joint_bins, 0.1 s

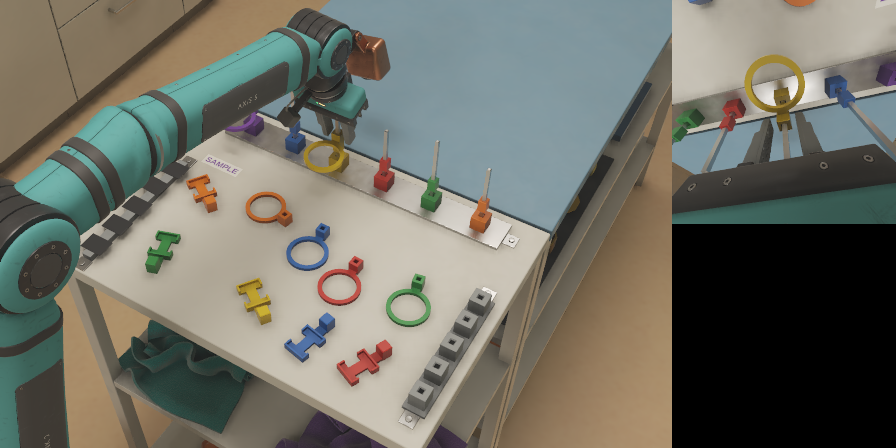R joints -17 8 93 1 64 -5, 768 214 89, 24 9 -97, -36 93 0, 32. Camera 101 -671 1089, 40 54 -74, 80 -60 -1

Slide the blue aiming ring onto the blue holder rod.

128 127 125 128 132 128 75
